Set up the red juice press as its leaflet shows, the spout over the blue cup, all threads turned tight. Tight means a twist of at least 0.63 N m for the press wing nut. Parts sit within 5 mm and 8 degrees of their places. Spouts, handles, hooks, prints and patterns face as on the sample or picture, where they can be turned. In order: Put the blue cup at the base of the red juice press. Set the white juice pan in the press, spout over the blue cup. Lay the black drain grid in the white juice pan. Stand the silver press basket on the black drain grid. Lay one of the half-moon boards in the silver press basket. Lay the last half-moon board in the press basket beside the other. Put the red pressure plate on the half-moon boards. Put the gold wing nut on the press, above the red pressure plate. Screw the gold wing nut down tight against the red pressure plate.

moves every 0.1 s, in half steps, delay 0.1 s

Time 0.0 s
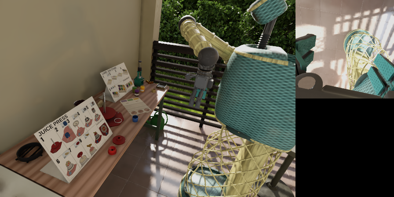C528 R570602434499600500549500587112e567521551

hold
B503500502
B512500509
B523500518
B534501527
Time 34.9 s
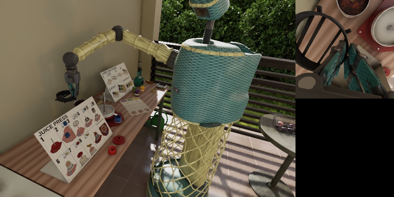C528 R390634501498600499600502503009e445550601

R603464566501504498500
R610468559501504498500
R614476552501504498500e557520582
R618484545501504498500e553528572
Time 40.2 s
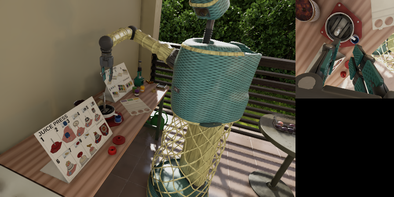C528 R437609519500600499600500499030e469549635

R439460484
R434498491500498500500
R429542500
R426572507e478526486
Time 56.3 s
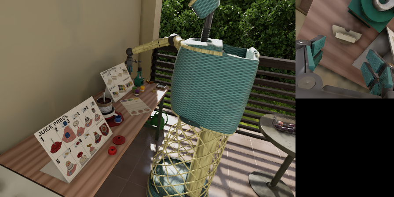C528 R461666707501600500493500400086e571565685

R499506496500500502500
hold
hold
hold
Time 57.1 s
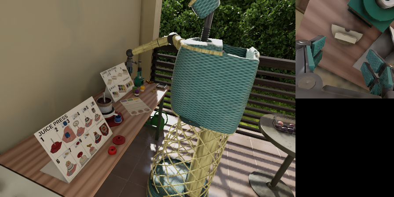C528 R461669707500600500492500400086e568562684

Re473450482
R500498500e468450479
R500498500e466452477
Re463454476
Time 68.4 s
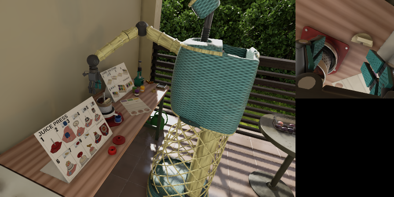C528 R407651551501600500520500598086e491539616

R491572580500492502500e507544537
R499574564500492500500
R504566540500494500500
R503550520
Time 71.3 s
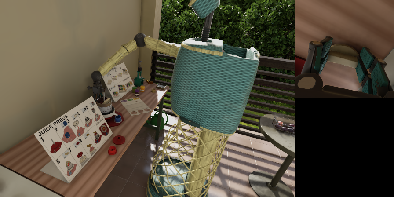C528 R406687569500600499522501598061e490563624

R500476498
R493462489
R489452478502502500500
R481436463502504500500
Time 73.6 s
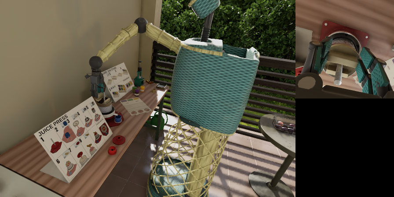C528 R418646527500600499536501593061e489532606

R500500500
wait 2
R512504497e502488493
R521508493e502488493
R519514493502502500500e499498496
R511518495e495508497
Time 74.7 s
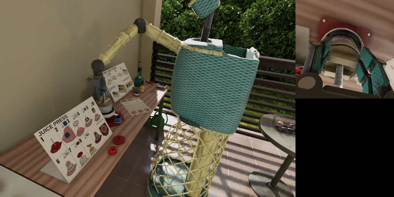C528 R422652526500600500537500593061e488533604

R500510500
hold
hold
R500506500500500500519
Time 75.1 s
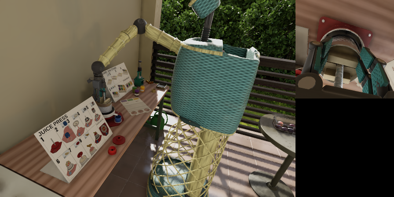C528 R422654526500600500537500593061e488534604

hold
R500504500
hold
R500490500
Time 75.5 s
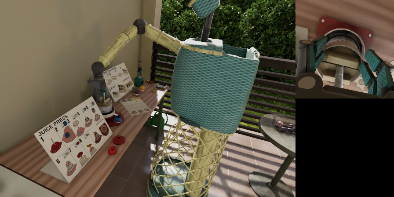C528 R422655526500600500537500593080e487534604

R500474500500498500500
R499446496500492500476
R500418492500484500500
R503400479500476500500e521456503
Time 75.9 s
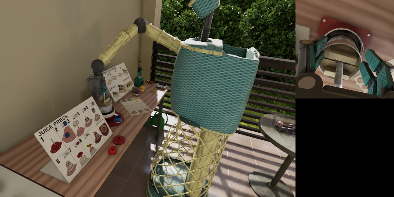C528 R421649526500600500535500594078e489531605

R504390464500470500500e519456493
R507394445500466498500e512462481
R513410425500464498500e502470465
R524436406500462500500
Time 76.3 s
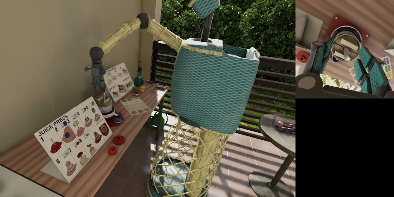C528 R422626518500600500514500599056e493522604

R536466393500458500500
R545498390500456500500
R553526395500456500500e474514436
R559546403500456500500e475520438
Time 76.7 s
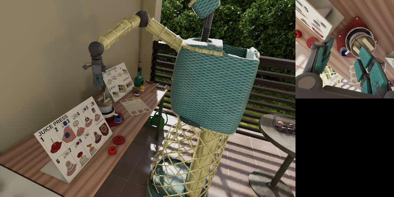C528 R429618497500600500483500599056e490521592

R563560413500456500500e472532445
R565570422500456498500e472540451
R566580433500456498500e474542453
R564588441498456500500e475544455
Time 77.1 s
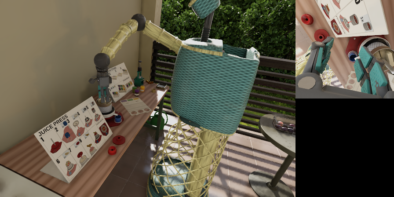C528 R443630477500600501452499588056e484527579

R566592449498458500500e475548457
R563594456498462500500e477550456
R561600463500464500500e479556456
R553600471500468500500e481554457
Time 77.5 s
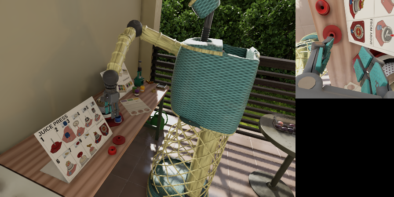C528 R456650466500600500427500568056e479537569

R546596477498472500500e478576477
R532580486498478500500e478588495
R517560494500486500500e485566499
R506536499500494500500e493534498
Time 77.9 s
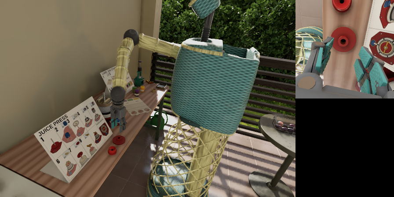C528 R466671460500600500414500551056e474552563

Re498510500
hold
hold
hold
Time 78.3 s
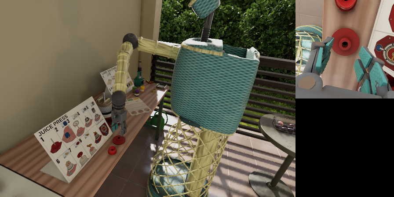C528 R467675460500600500413500549056e473557563

R500516498e496530507
R499536496500498500500e492562516
R500552498e493562504
R498558499
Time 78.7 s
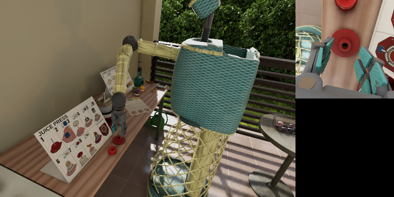C528 R467679460500600500412500548056e472563564

R500550498
R501534498
R502516500
hold
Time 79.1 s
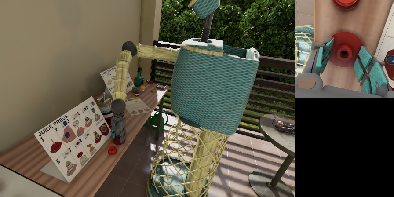C528 R466689459500600500412500548056e472571563

hold
R500500500
R500500500500500500460
R500500500500500500460
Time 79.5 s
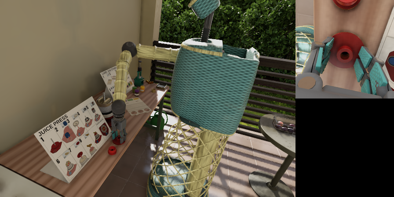C528 R467690459500600500412500548056e472571562

R500500500500500500460
R500500500500500500460
R500500500500500500490
R500500500500500500490
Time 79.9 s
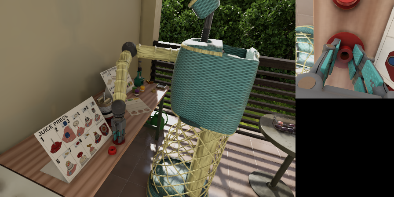C528 R467690459500600500412500548029e472571562

R500496500500500500490
R500484500500502500500
R500466502500504500500
R500440510500512500500
R497418521500522500500
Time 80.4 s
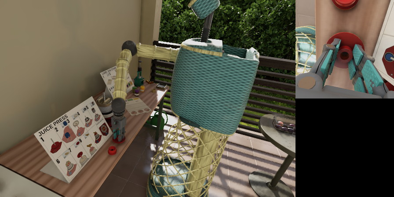C528 R467686460500600500414500550029e472569563

R493404539500532500500
R488400552500540498500
R484400562500546498500
R477402567500550498500
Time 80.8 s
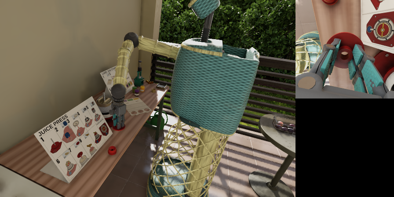C528 R465665469500600500429500571029e474556574

R470406571502554500500
R464412573502556500500
R456418572502556500500
R446424575500556500500
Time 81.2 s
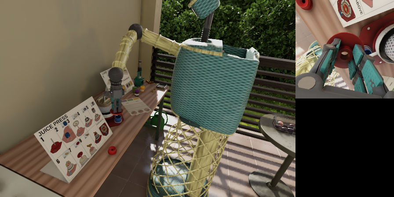C528 R458646484500600500462500593029e480543590

R435430573500554500500
R425438572500552500500
R415450566502550500500e520474530
R409462559502546500500e512484518
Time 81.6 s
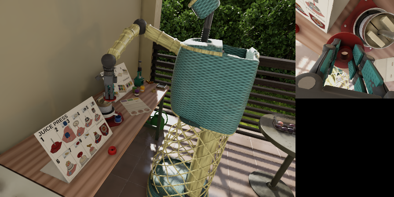C528 R444632500500600499502501600029e487534603

R408478545500540500500e503496505
R414490535500532500500
R433496522500522502500
R457502510500512502500
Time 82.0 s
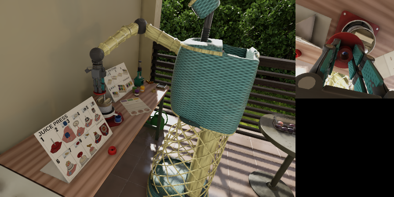C528 R425628510501600499529500596029e488533605

R480502501
hold
R500496500
hold
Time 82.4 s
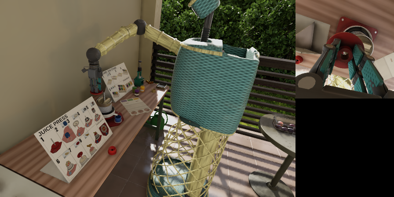C528 R421629510501600499532500595029e487535603

hold
hold
R511498510
R523498525
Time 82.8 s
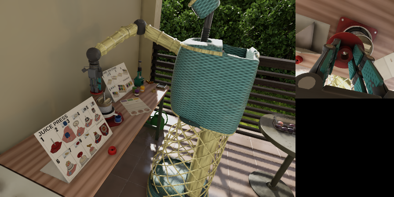C528 R421629511500600499532500595029e487535604

R535498543
R542500554502502500500
R536504545
R523510527
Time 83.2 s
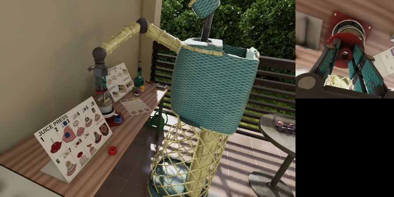C528 R428630520500600500533500594029e492533612

R509518510
R502524501
R502524500
R502524500
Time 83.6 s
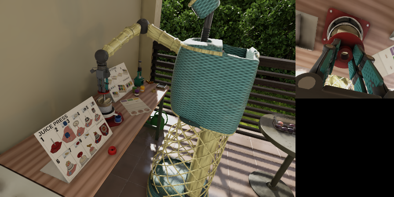C528 R430634522500600500533500594029e493534615

R502532500
R501544498
R501544498
R502538500
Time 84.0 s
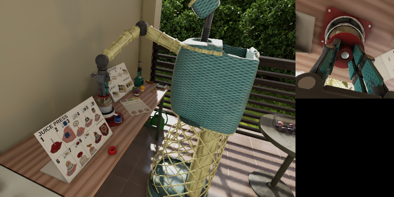C528 R430643522500600500533499594029e491538615

R502528500
R502518500
R502508500
hold
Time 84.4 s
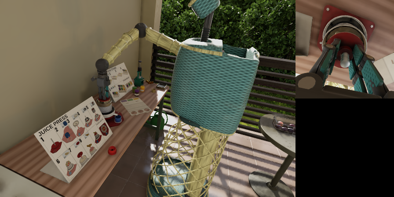C528 R430649522500600500533500594029e489542614

hold
R502500500500500500521
hold
hold
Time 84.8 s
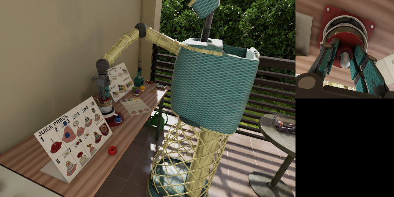C528 R430649522500600500533500594045e489542614

hold
R500490498e501490496
R500474498e505480497
R500454500
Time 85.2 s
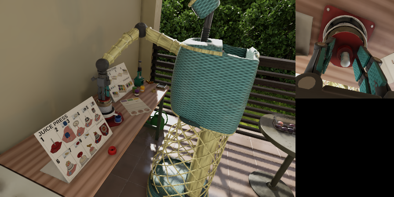C528 R430647522500600500533500594050e489541614

R503440503
R512434516500500500510
R529438536
R548444560
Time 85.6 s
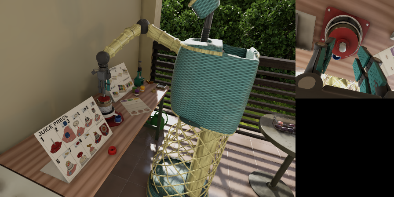C528 R432635525500600500533500594055e493535617

R563452581
R568462595
R570468600
R570476600
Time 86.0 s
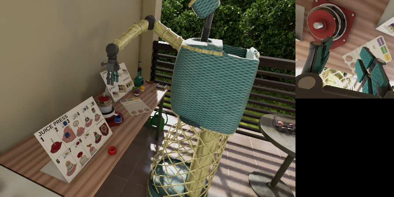C528 R446625542499600500533500594060e507527633

R568478601
R566482603
R565486606
R565490608
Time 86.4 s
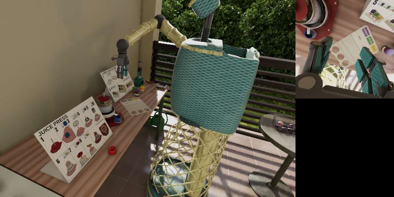C528 R460621564499600500533501594060e528525652

R563490608
R561492609
R559492609
R557496610
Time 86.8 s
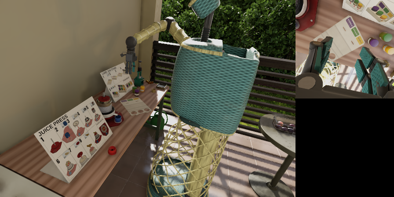C528 R474618588499600500533501594060e552528669

R556498612
R556502612
R554502612
R552506613
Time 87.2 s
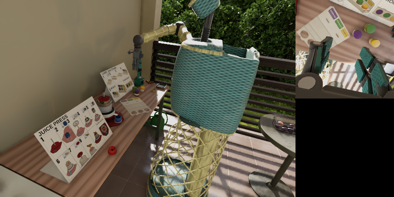C528 R486618612499600500533501594060e578536680

R550508613
R548512614
R547514616
R546516614
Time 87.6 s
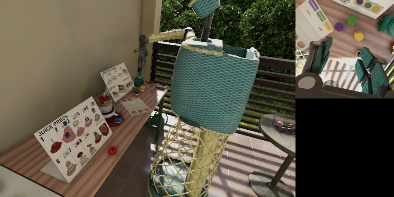C528 R497620636500600499533501594060e603548686

R544520615
R542526615
R540532616
R538536614502502500500
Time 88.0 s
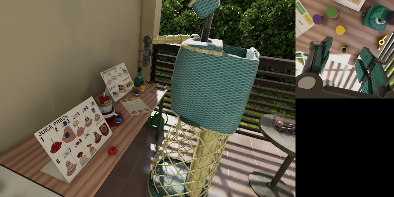C528 R507625661500600499533501594060e622562687

R536542613
R535550609
R532560605502500500500
R528570600
